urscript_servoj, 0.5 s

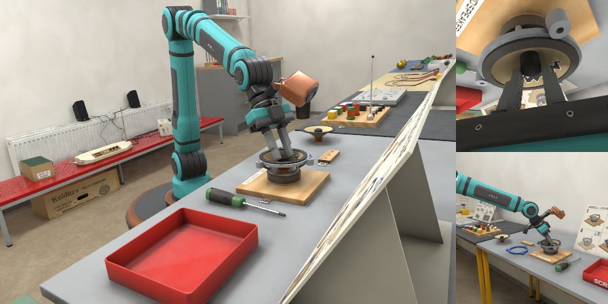R joints 8 4 109 0 35 0, 785 -101 85, 52 -7 -85, 14 99 0, 26. Camera 1368 -647 346, -80 53 -30, 57 82 -8
servoj([0.1396, 0.0726, 1.8982, 0.0076, 0.6115, -0.0055])
rq_move(194)

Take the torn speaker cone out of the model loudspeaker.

servoj([0.1403, 0.0670, 1.8831, 0.0079, 0.6327, -0.0062])
rq_move(206)
